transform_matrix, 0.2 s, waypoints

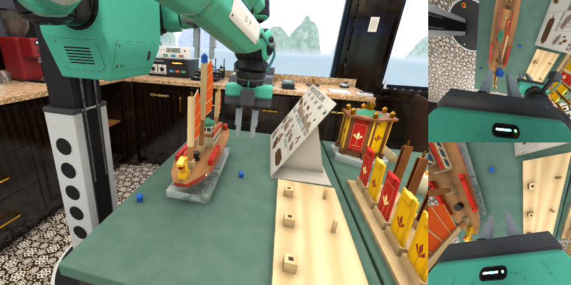R 522 -137 998, 0 0 -100, 100 1 0, 26. L 383 -60 1180, 0 -2 -100, 100 3 0, 30. Base. Camera 586 -742 1200, -22 91 -36, 97 25 4
right matrix: -0.015 1.000 0.002 0.522 1.000 0.015 0.005 -0.137 0.005 0.002 -1.000 0.998; gripper: 0.026
left matrix: -0.030 1.000 -0.002 0.383 0.999 0.030 -0.024 -0.060 -0.024 -0.003 -1.000 1.180; gripper: 0.030
base: 0.000 0.000 0.000

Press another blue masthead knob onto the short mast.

right matrix: 0.070 0.998 0.002 0.520 0.998 -0.070 0.006 -0.120 0.006 0.001 -1.000 0.988; gripper: 0.045
left matrix: -0.030 1.000 -0.001 0.386 0.999 0.030 -0.023 -0.054 -0.023 -0.001 -1.000 1.207
